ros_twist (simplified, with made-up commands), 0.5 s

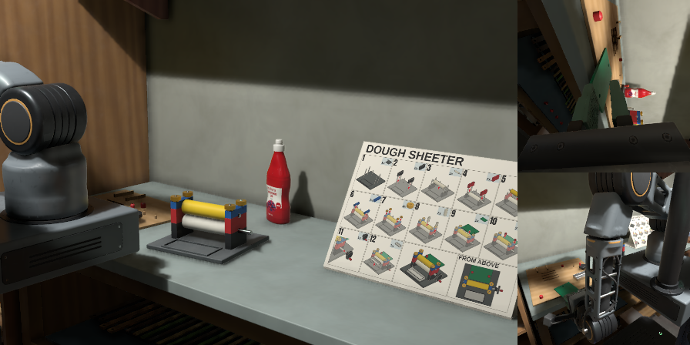R 176 370 35, 97 4 -23, 23 0 97, 19. Base. Camera -605 -1067 483, 74 64 -22, 66 -75 0

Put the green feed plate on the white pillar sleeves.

twist: {linear: {x: 0.032, y: 0.001, z: -0.046}, angular: {x: 0.00, y: -0.42, z: -0.02}}
gripper: {position: 0.019}
cmd_vel: {linear: {x: 0.000, y: 0.000}, angular: {z: 0.000}}
